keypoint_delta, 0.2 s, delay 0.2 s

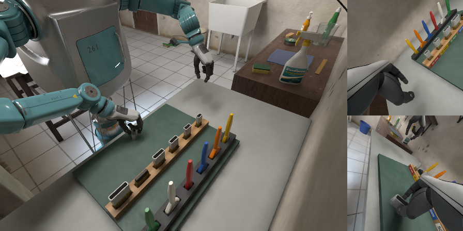R -167 515 489, 6 100 1, 99 -6 11, 10, tips 15 29 124, 15 66 125, 7 43 74. L 113 404 691, 0 100 0, -65 0 76, 14, tips 15 -26 124, 15 -68 125, 6 -43 74. Base. Camera 562, -2 67 75, 100 3 0

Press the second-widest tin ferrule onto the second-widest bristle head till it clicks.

R500500500509499501491500499t500506500i501492500m500500500 L500500500497500504503500497t500500500i500500500m500500500
